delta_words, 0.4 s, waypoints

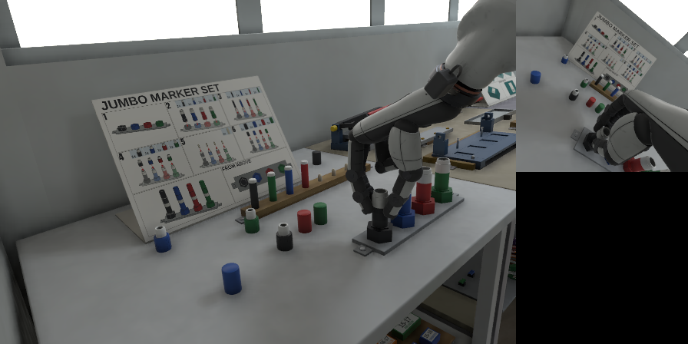R 174 247 518, -4 100 2, -60 -4 80, 13, tips 21 49 176, 33 82 178, 8 84 176, -14 61 80, -31 60 72. Base. Camera 1167, -3 32 95, 100 10 0

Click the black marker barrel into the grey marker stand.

R right 2 down 3 near 1 tipnear 1 tipright 1 close 13t505535486i497482493m500484493r499500500l501500500 B500500500
